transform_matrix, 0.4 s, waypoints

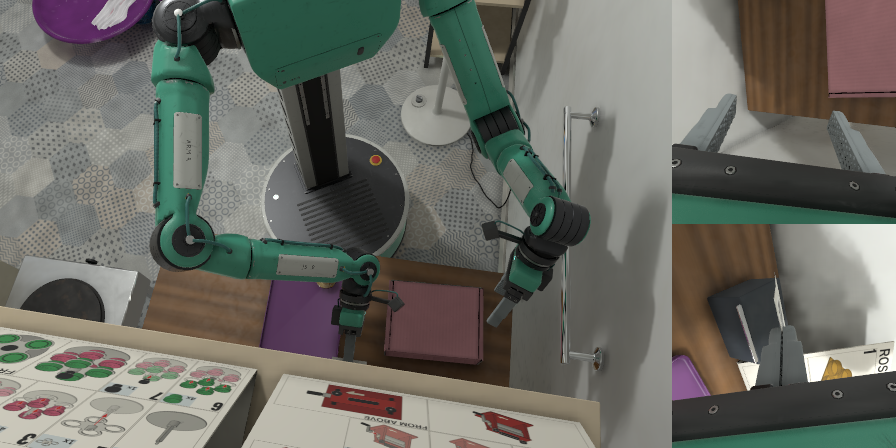R 693 -182 181, 75 -43 -50, 44 -25 86, 0. L 727 115 367, 30 -49 -82, -58 59 -56, 86. Base. Camera 870 -200 1380, -37 8 -92, 36 93 -6
right matrix: 0.497 0.437 0.750 0.693 0.868 -0.250 -0.429 -0.182 -0.001 0.864 -0.504 0.181; gripper: 0.000
left matrix: -0.755 -0.584 0.298 0.727 -0.646 0.586 -0.489 0.115 0.112 -0.562 -0.820 0.367; gripper: 0.086
base: 0.000 0.000 0.000

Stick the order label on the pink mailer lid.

right matrix: 0.492 0.435 0.754 0.669 0.871 -0.246 -0.426 -0.077 0.000 0.866 -0.500 0.181
left matrix: -0.756 -0.583 0.298 0.728 -0.645 0.585 -0.491 0.116 0.112 -0.564 -0.818 0.369
